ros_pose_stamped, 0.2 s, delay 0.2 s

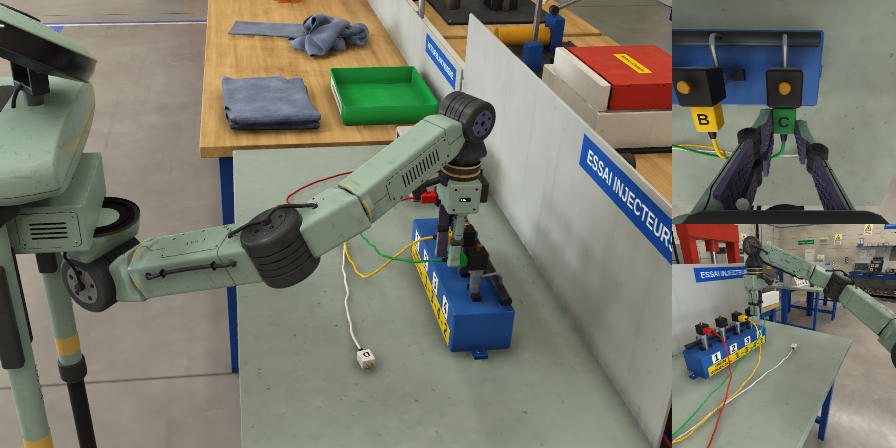R 811 -33 177, -1 0 -100, 1 -100 0, 23. Base. Camera 465 -1215 889, 11 87 -48, 99 -11 1
pose: {position: {x: 0.8112, y: -0.0332, z: 0.1766}, orientation: {x: 1.000, y: 0.006, z: -0.007, w: 0.001}}
gripper: {position: 0.0228}
base: {forward: 0.0000, left: 0.0000, turn_left: 0.000}

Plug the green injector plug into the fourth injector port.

pose: {position: {x: 0.8187, y: -0.0329, z: 0.1765}, orientation: {x: 1.000, y: 0.005, z: 0.001, w: 0.000}}
gripper: {position: 0.0145}
base: {forward: 0.0002, left: 0.0000, turn_left: 0.000}
